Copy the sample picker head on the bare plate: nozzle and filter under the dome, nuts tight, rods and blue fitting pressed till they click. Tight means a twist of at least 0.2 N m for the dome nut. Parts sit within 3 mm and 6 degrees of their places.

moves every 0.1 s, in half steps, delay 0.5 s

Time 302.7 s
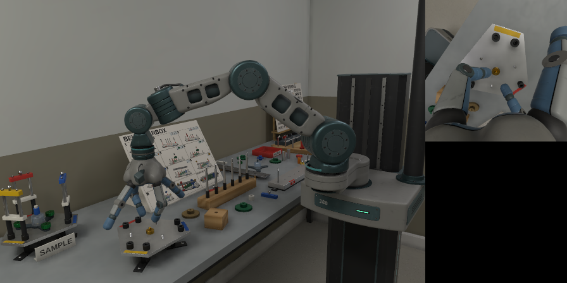C513 R449595458500600500424500565034t500473657i623500639m500527657r376500638e519509461

Rt500491504i496500504m500510504r504500504
Rt500469507i487500511m500531507r514500511
Rt500448503i476500516m500553503r524500516
Rt500447497i474500516m500556497r526500516
Rt500463493i481500510m500540494r519500510
hold
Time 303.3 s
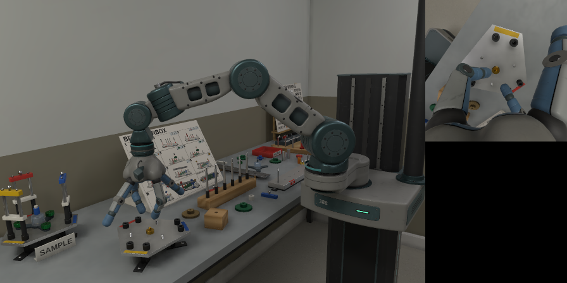C513 R449594458500600500424500565035t500473658i624500638m500527657r376500638e519509461

Rm500508497
hold
R502500502t500505500i493500500m500495499r506500500
R510496511t500512500i487500500m500489500r512500500
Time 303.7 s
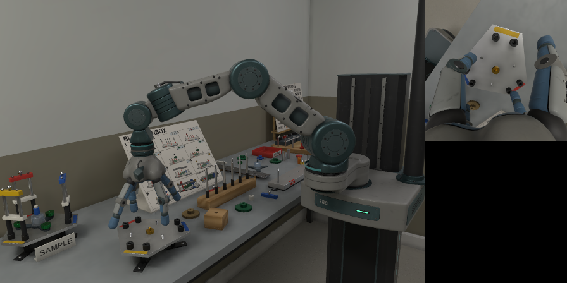C513 R449594458500600500424500565144t500417661i600500655m500580662r400500655e519509461

R522492523t500512500i488500500m500488500r511500500
R541484544t500511500i488500500m500489500r511500500
R556478560t500511500i488500500m500489500r511500500
R566476571t500511500i488500500m500489500r511500500e558464519
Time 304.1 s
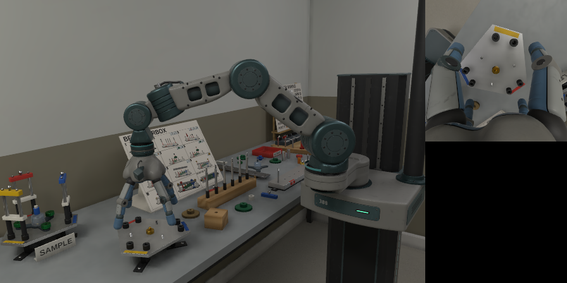C513 R449594458500600500424500565161t500407658i594500657m500593658r407500658e519509461

R568476575t500511500i489500500m500489500r510500500
R570478576t500511500i489500500m500489500r510500500
R571480578t500511500i488500500m500489500r511500500
R571482578t500511500i489500500m500489500r511500500
